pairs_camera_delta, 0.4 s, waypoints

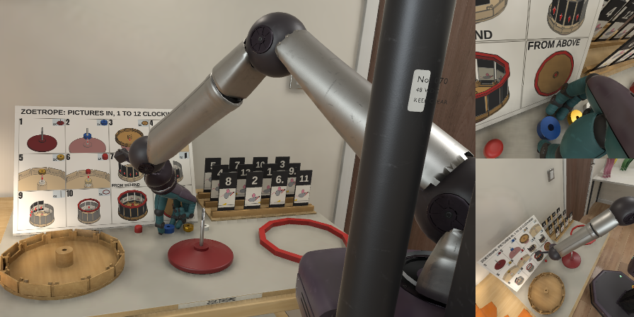R -165 161 1022, -16 94 31, 53 -19 83, 33, tips 15 22 124, 24 70 125, 6 71 125, -10 40 66, -21 39 60. Base. Camera 460, 8 -96 -26

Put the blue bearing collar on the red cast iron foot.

position x=+0 y=+1 z=+0 rotation rx=-0.1 ry=+0.0 rz=+0.1 grip=-10 thumb thumb_x=+0 thumb_y=+5 thumb_z=+0 index index_x=+0 index_y=-8 index_z=+0 middle middle_x=+0 middle_y=-5 middle_z=+1 ring ring_x=+0 ring_y=+0 ring_z=+1 little little_x=+0 little_y=+0 little_z=+1 | base forward=+0 left=+0 turn_left=+0.0
